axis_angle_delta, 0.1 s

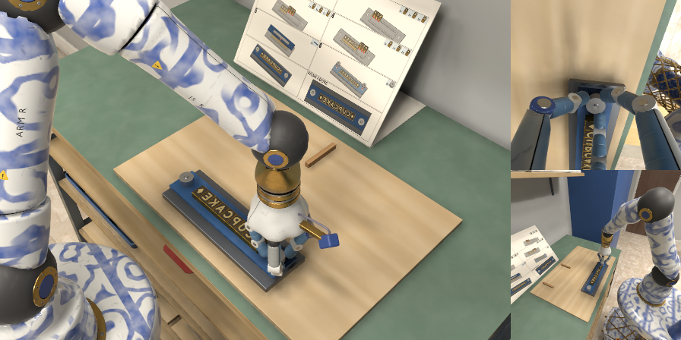R 411 -74 55, 0 0 -100, -96 28 0, 23, tips 0 -19 145, 18 4 145, -16 16 147. Base. Camera 104 -476 778, 39 58 -72, 82 -58 -2

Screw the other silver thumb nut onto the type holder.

position: 0.0 -0.1 0.0; rotation: -0.25 -0.06 0.97 1.1; gripper: 2.5; thumb: 0.0 -0.1 0.0; index: 0.1 0.1 0.0; middle: 0.1 0.0 -0.1
base: 0.0 0.0 0.0
